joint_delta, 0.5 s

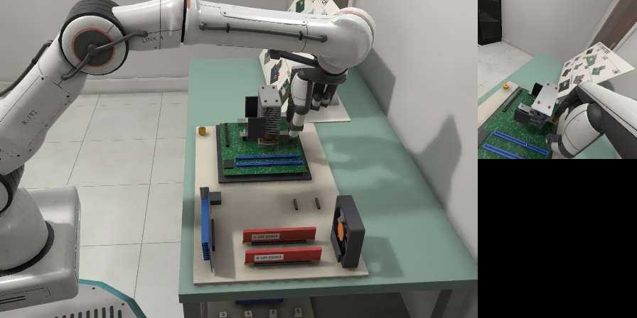R joints 7 37 61 5 104 -114, 686 70 88, -17 4 -98, 27 96 -1, 26, tips 21 32 176, 22 97 178, 9 62 104, -14 57 93, -30 55 84. Torso joints 298. Base. Camera 346 -788 644, 20 79 -58, 97 -24 0

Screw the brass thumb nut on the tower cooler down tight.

R478529460503506516489t501511499i500491499m500500499r499500498l500500498 B500500500
